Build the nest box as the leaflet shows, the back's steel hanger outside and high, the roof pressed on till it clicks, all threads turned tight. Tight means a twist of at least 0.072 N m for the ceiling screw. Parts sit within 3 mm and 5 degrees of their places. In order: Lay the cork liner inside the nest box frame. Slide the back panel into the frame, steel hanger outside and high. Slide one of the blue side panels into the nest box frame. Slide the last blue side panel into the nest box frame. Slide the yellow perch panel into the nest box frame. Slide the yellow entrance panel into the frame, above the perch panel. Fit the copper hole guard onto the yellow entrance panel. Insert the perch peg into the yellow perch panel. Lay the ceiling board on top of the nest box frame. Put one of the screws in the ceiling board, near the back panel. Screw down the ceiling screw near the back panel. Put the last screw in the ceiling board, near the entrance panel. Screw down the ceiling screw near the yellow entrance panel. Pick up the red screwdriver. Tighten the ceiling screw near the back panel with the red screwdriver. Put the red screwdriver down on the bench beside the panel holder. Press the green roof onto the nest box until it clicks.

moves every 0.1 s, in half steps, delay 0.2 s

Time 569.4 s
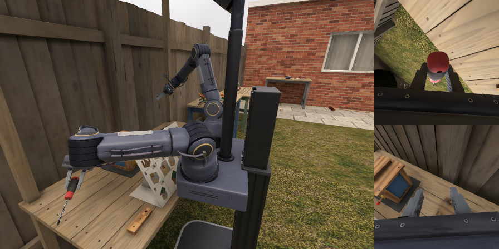C521 R442573572424564490487500599050e517495518 L377630397483583448591534524033e425563360

L506532552491526476500
L505532550492526479500
L504530552492528479500
L506532552491528476500
L507530551491526476500
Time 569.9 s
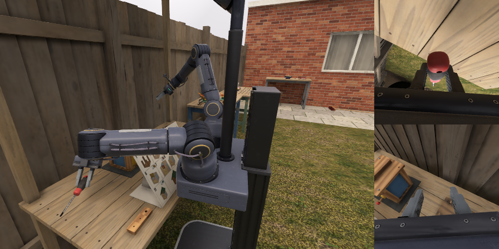C521 R442573572424564490487500599050e517495518 L378639412487582444599513497033e421567376

L505528548492524479500
L505526544494522481500
L504520533494518485500
L503514524495514490500
L503506511497508495500
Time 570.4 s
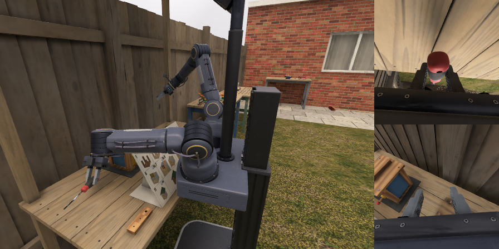C521 R442573572424564490487500599050e517495518 L379647425491580441596491474033e421574394

hold
hold
L501498498
L501500498
L501514498
L499530497501500498500
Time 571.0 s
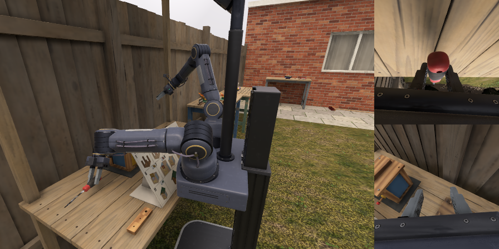C521 R442573572424564490487500599050e517495518 L379649427491579440594487469033e421576399

L499536497
L499532496
L501526496500498500500
L501516498
L503512499
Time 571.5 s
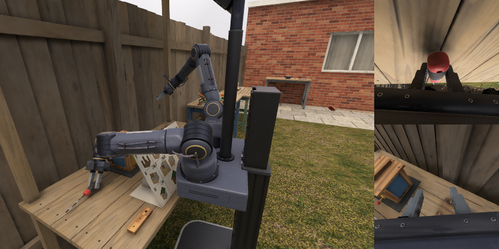C521 R442573573424564490487500599050e517495518 L379656427492580440594486469033e422580401

L503510499500502500514
L501506498
hold
L503498499
hold
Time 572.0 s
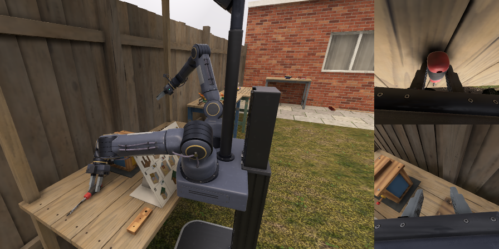C521 R442573572424564490487500599050e517495518 L378660427492580440594486469033e423583402

hold
hold
hold
L501500498507498498500
L501500498516498495500
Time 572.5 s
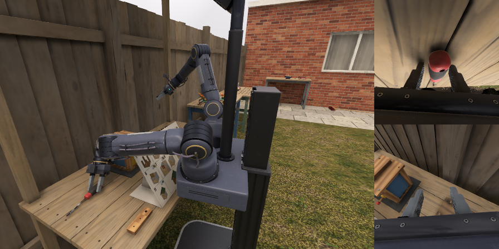C521 R442573572424564490487500599050e517495518 L379660427492580440594486469046e423583402

L501498498525498494500
L503498499532498493500
L502496501534498492500e495502439
L502496501535498490500
L503498499535496490500
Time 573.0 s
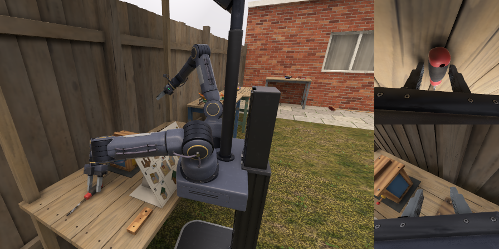C521 R442573572424564490487500599050e517495518 L379660427497590457594488468047e421581392

L502498501534496492500
L502500501536498493500
L502500501537498491500
L502498501535498490500
L502498501534496492500
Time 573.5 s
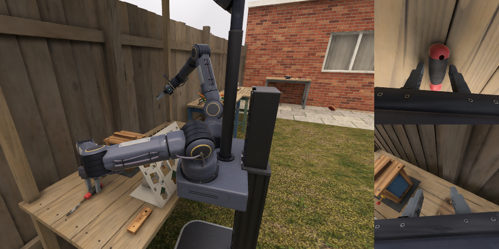C521 R442573572424564490487500599050e517495518 L379660428506599490594491467047e422583375

L502500501534496492500
L502500501535498490500
L502498501535498490500
L502498501534496492500
L502498501536496493500
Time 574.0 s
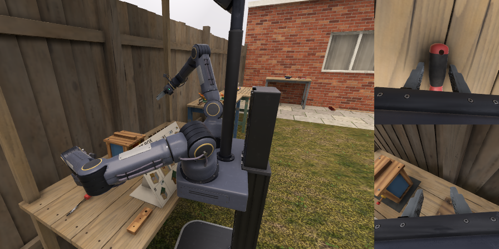C521 R442573572424564490487500599050e517495518 L379660428514596523594494467047e426589363

L502498501534498492500
L502500501535498490500
L503502503534498492500
L502502501534496492500
L502500501530498493500
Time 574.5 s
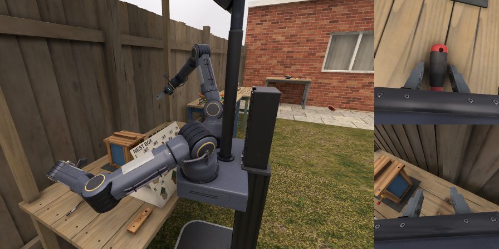C521 R442573572424564490487500599050e517495518 L379660429520582553595497468047e432598356

L502500501523498495500
L502500501516498495500
L503500499509500499500
hold
L502498501500500500500
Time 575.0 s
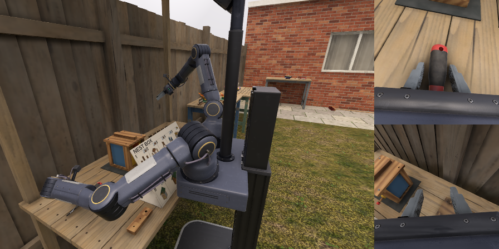C521 R442573572424564490487500599050e517495518 L379660429523567571595499470047e436606355

L502498501500500500460
L502498501500500500460
L503498499500500500460
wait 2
L502498501500500500463
hold
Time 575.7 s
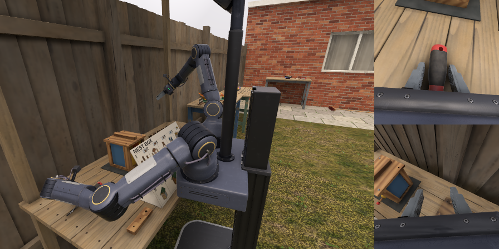C521 R442573572424564490487500599050e517495518 L379660429523567571595500470037e436607355

hold
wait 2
L503478499
L503456499e499490491
L505436497
L508422494
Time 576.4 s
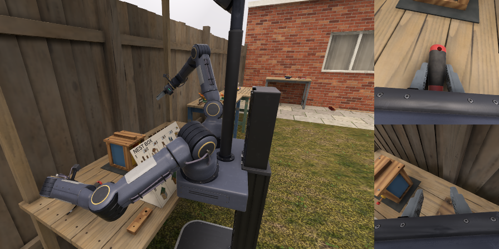C521 R442573572424564490487500599050e517495518 L379657429523567571595500470033e436606355

L516412489
L523404487
L526400485
L523404487
L524402485
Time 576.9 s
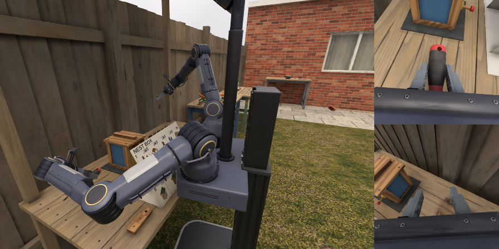C521 R442573572424564490487500599050e517495518 L383635427522567571595500470033e437598346

L526404485
L525404487
L527402488e504462482
L526404485
L526406485
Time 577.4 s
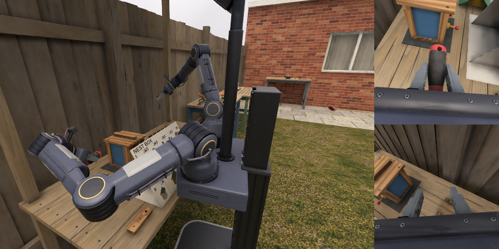C521 R442573572424564490487500599050e517495518 L389608423523567571595500470033e438586338

L523410487
L522418490
L518434491
L513456494
L508474496
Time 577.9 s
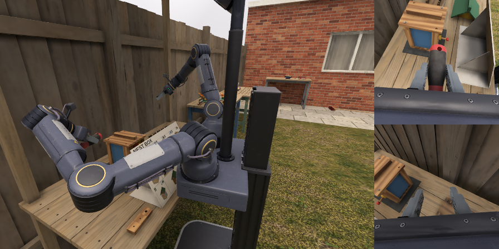C521 R442573572424564490487500599050e517495518 L395584420523567571595500470033e440574333

hold
hold
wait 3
L501500498
hold
L503500499
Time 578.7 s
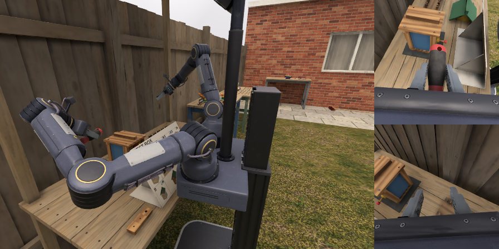C521 R442573572424564490487500599050e517495518 L396580419523567571595500470033e440571333

hold
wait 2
B499496493
B498488481
B497480468
B495472456
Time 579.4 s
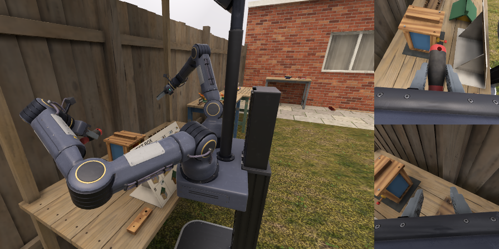C521 R443573573424564491488500599050e518495518 L396581420523567571595499469033e440571334

B494466446
B492461437
B491458432
B490455426
B491456427
